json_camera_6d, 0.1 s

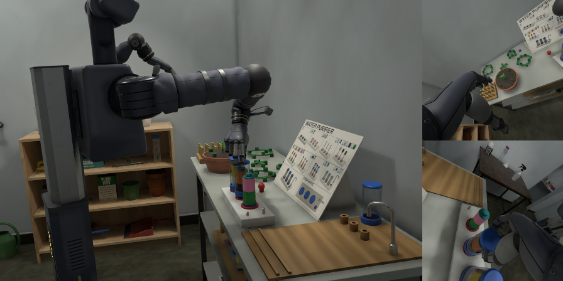R 109 76 1299, 5 98 19, -29 20 -94, 52, tips 15 14 125, 24 81 126, 6 80 126, -10 41 65, -21 39 59. L -207 -241 1629, 5 98 20, -93 12 -34, 96, tips 15 12 123, 21 -106 124, 4 -106 125, -13 -107 122, -28 -104 102. Base. Camera 502, -5 -98 -20
{"right": {"position": [0.109, 0.076, 1.299], "rotation": [0.956, 0.009, -0.293, -0.289, 0.200, -0.936], "gripper": 0.052, "thumb": [0.015, 0.014, 0.125], "index": [0.024, 0.081, 0.126], "middle": [0.006, 0.080, 0.126], "ring": [-0.010, 0.041, 0.065], "little": [-0.021, 0.039, 0.059]}, "left": {"position": [-0.207, -0.241, 1.629], "rotation": [0.353, 0.170, -0.920, -0.934, 0.117, -0.337], "gripper": 0.096, "thumb": [0.015, 0.012, 0.123], "index": [0.021, -0.106, 0.124], "middle": [0.004, -0.106, 0.125], "ring": [-0.013, -0.107, 0.122], "little": [-0.028, -0.104, 0.102]}, "base": [0.000, 0.000, 0.000]}

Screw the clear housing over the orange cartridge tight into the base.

{"right": {"position": [0.109, 0.077, 1.299], "rotation": [0.755, 0.091, -0.650, -0.654, 0.178, -0.735], "gripper": 0.034, "thumb": [0.017, 0.029, 0.123], "index": [0.023, 0.071, 0.125], "middle": [0.006, 0.071, 0.124], "ring": [-0.010, 0.041, 0.062], "little": [-0.020, 0.039, 0.056]}, "left": {"position": [-0.207, -0.241, 1.628], "rotation": [0.353, 0.171, -0.920, -0.934, 0.116, -0.337], "gripper": 0.096, "thumb": [0.015, 0.012, 0.123], "index": [0.021, -0.106, 0.124], "middle": [0.004, -0.106, 0.125], "ring": [-0.013, -0.107, 0.122], "little": [-0.028, -0.104, 0.102]}, "base": [0.000, 0.000, 0.000]}
